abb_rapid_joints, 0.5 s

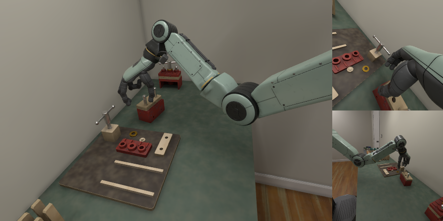R joints 27 44 81 27 -98 -37, 731 -217 953, 0 0 -100, 94 35 0, 67, tips 20 13 149, 30 99 150, 8 100 150, -13 49 80. Torso joints 567. Base. Camera 398 342 1302, 31 -78 -54, -94 -32 -9
MoveAbsJ [27.2,44.1,81.3,26.7,-97.8,-37.3], vmax, fine, tool0;
g_MoveTo 67.5;
Set_thumb [19.6,13.1,148.7];
Set_index [30.4,99.5,150.1];
Set_middle [8.0,99.8,149.9];
Set_ring [-13.3,48.7,79.6];
Set_torso [567.2];
Set_base [0.0,0.0,0.0];

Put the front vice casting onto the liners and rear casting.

MoveAbsJ [25.6,45.4,75.6,35.1,-102.2,-53.0], vmax, fine, tool0;
g_MoveTo 67.0;
Set_index [30.4,99.7,150.1];
Set_middle [8.0,98.8,149.9];
Set_ring [-13.2,47.7,79.7];
Set_base [-0.1,0.0,0.0];
